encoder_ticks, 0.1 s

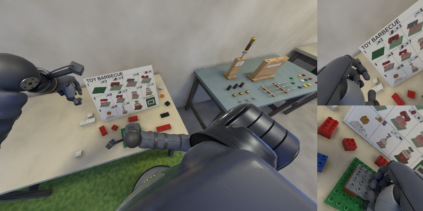R joints 7 15 -50 116 -19 -93 64, 404 -60 28, 1 1 -100, 96 -26 0, 0, tips 18 38 104, 19 57 104, 7 43 72, -10 40 64, -21 39 58. L joints 70 22 -52 112 47 -104 52, 521 40 339, 0 0 -100, -97 26 0, 12, tips 18 -28 106, 17 -66 108, 6 -44 74, -10 -40 66, -22 -39 59. Torso joints 699. Base. Head -37 53. Camera 108 -44 663, 48 -36 -80, -60 -80 0
2133,2216,1476,3367,1837,988,2779,0,18,38,104,19,57,104,7,43,72,-10,40,64,-21,39,58,2840,2301,1454,3326,2586,864,2636,12,18,-28,106,17,-66,108,6,-44,74,-10,-40,66,-22,-39,59,699,0,0,2048,1631,2652

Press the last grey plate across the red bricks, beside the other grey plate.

2131,2215,1474,3358,1840,987,2776,0,18,39,105,19,56,106,7,43,70,-10,40,62,-20,39,56,2841,2300,1454,3322,2587,865,2634,12,18,-29,105,17,-66,108,6,-44,74,-10,-40,66,-21,-39,59,699,0,0,2048,1632,2651
